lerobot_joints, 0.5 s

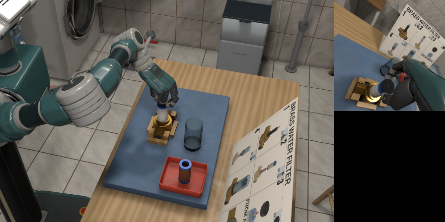R joints 122 10 -102 104 -96 89 -70, 490 92 165, 0 1 -100, 95 -31 0, 29, tips 14 24 124, 24 68 125, 6 69 125, -9 40 59, -21 40 53. Torso joints 604. Camera 628 -849 1061, -9 70 -70, 99 15 1
{"j1.pos": 122.1, "j2.pos": 9.7, "j3.pos": -102.5, "j4.pos": 103.6, "j5.pos": -95.8, "j6.pos": 88.5, "j7.pos": -70.1, "grip.pos": 31, "thumb_x.pos": 14.3, "thumb_y.pos": 23.9, "thumb_z.pos": 123.7, "index_x.pos": 24.2, "index_y.pos": 67.9, "index_z.pos": 124.9, "middle_x.pos": 5.8, "middle_y.pos": 68.7, "middle_z.pos": 124.8, "ring_x.pos": -9.4, "ring_y.pos": 40.3, "ring_z.pos": 58.6, "little_x.pos": -21.0, "little_y.pos": 39.6, "little_z.pos": 53.0, "t1.pos": 604.1}

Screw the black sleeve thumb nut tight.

{"j1.pos": 118.0, "j2.pos": -6.1, "j3.pos": -105.0, "j4.pos": 75.4, "j5.pos": -73.2, "j6.pos": 115.0, "j7.pos": -25.0, "grip.pos": 14, "thumb_x.pos": 16.9, "thumb_y.pos": 39.5, "thumb_z.pos": 120.6, "index_x.pos": 22.6, "index_y.pos": 60.2, "index_z.pos": 123.1, "middle_x.pos": 5.9, "middle_y.pos": 60.7, "middle_z.pos": 122.7, "ring_x.pos": -10.4, "ring_y.pos": 41.3, "ring_z.pos": 57.4, "little_x.pos": -20.9, "little_y.pos": 40.4, "little_z.pos": 51.7, "t1.pos": 604.3}
